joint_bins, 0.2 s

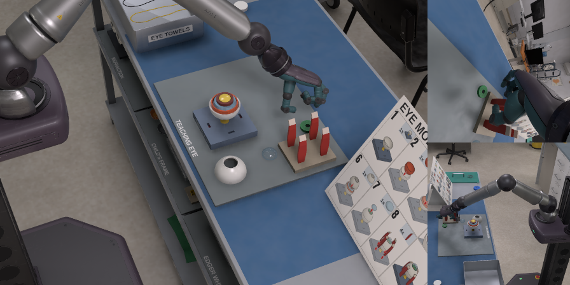R joints -8 59 -31 78 2 9 -6, 697 -190 71, -6 -46 -89, 99 -10 -1, 29, tips 16 16 107, 16 78 108, 6 43 74, -10 40 66, -21 39 59. Torso joints 734. Base. Camera 33 -1201 1295, 26 61 -75, 92 -39 -1

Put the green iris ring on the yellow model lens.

127 138 125 122 129 128 132 77 128 128 128 128 128 128 128 128 128 128 128 128 128 128 128 128 128 128 128
